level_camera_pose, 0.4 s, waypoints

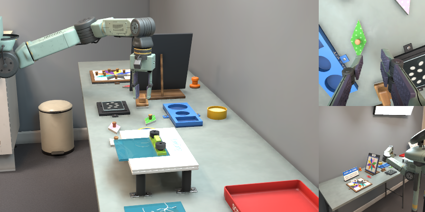R -60 490 1710, -1 100 0, -98 -1 22, 34. Base. Camera 589, 0 30 95, 100 -1 0
R485622677499600500402499522034 B500500500

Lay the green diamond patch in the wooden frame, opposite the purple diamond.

R492629670499600500404500528034
